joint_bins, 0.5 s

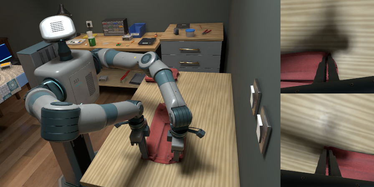R joints 112 34 -123 124 -93 62 77, 515 -156 818, 10 2 -99, -18 98 0, 7. L joints 100 -15 -120 48 -58 82 67, 654 -128 817, -11 12 -99, 18 -97 -14, 6. Torso joints 590. Base. Camera 846 -793 1572, -39 77 -51, 91 39 -10

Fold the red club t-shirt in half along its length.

132 125 130 129 132 132 130 12 134 134 130 141 128 123 133 14 128 128 128 128
